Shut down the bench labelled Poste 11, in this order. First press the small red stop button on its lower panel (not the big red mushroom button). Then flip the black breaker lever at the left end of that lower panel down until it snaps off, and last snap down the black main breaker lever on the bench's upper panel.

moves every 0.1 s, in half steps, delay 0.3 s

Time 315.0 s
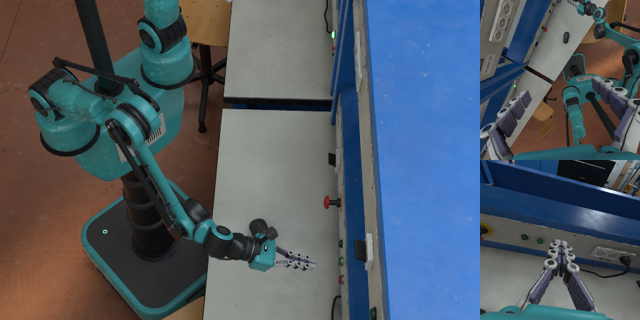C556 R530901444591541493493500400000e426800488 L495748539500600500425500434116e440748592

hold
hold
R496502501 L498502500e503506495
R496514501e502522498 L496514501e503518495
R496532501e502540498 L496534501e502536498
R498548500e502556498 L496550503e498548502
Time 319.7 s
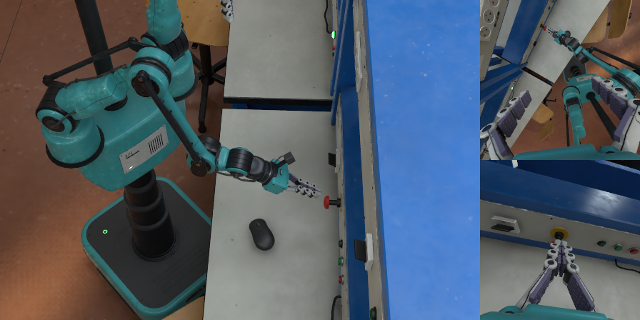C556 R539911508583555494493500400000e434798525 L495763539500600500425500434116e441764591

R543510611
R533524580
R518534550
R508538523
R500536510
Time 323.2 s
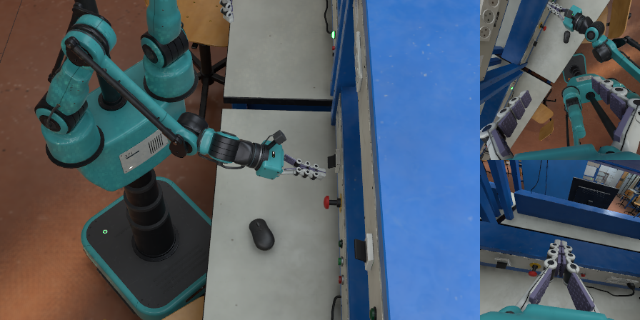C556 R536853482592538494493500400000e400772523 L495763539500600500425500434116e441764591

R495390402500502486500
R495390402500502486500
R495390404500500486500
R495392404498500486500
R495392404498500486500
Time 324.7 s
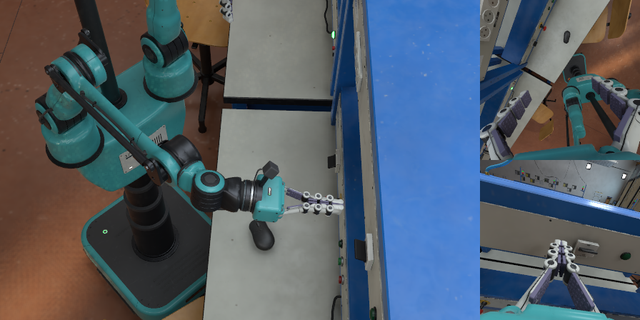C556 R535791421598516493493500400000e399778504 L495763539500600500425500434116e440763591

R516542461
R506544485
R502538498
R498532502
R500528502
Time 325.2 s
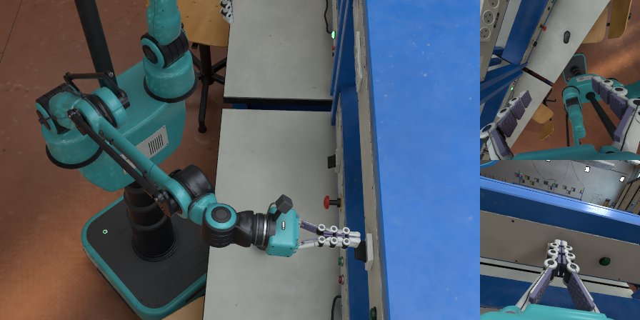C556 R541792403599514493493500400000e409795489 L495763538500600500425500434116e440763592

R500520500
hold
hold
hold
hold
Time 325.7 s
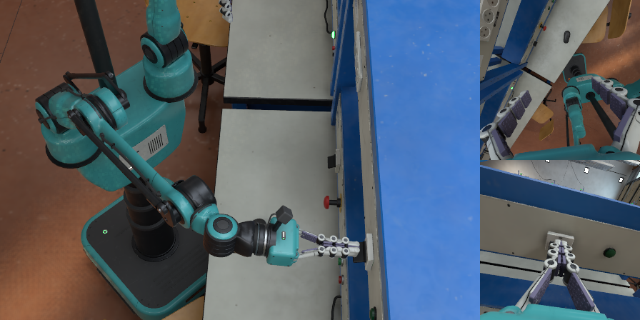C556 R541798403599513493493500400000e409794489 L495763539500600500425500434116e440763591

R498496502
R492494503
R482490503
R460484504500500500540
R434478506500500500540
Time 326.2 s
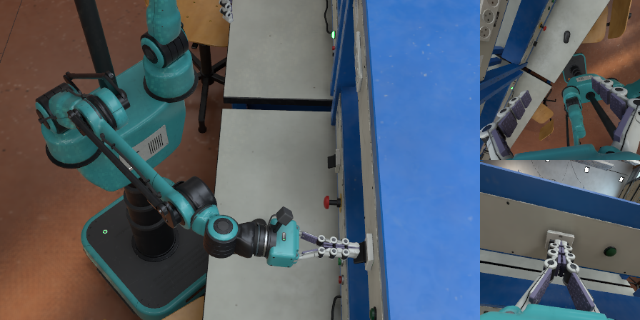C556 R541799402599514493493500400000e409794489 L495763539500600500425500434116e440763591

R410478508500500500540
R394482510500500500540
R388488509500500500540
R392492511500500502540
R408494508500498502540
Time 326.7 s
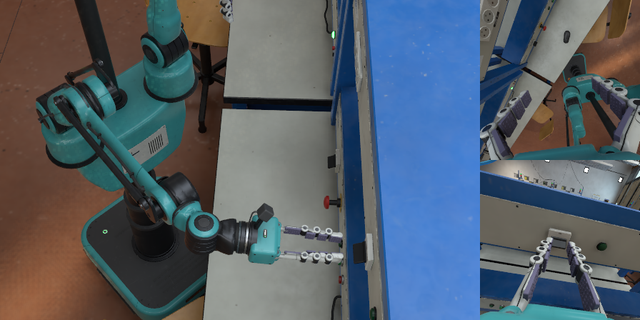C556 R527796403599513493493500400048e400785494 L494763539500600500425500434116e440763591

R430496507500498502533
R456496505
hold
hold
hold
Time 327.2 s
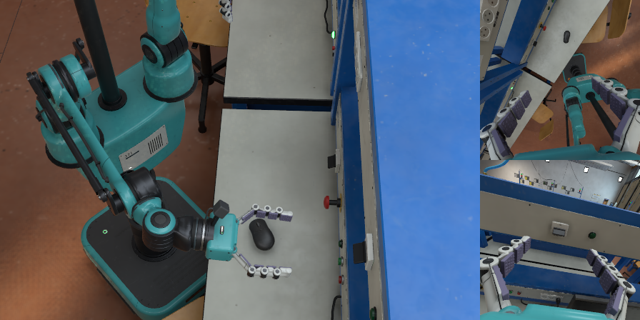C556 R509795405599514493493500400116e390777500 L494763539500600500425500434116e440764591

hold
hold
hold
hold
hold
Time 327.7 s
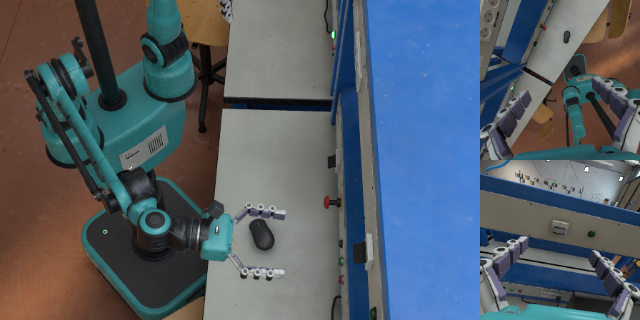C556 R509795405599514493493500400116e390777500 L495763538500600500425500434116e440763591

R499498504
hold
hold
hold
hold
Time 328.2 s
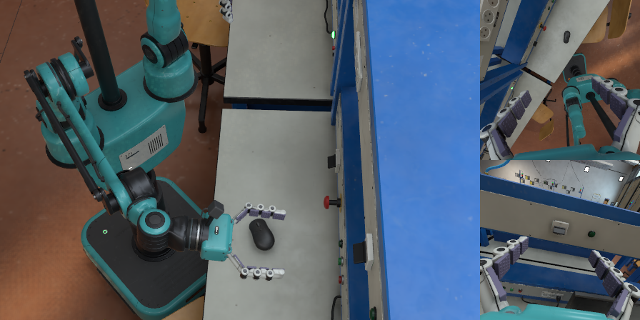C556 R509795405599514493493500400116e390777500 L494763538500600500425500434116e440763591

done
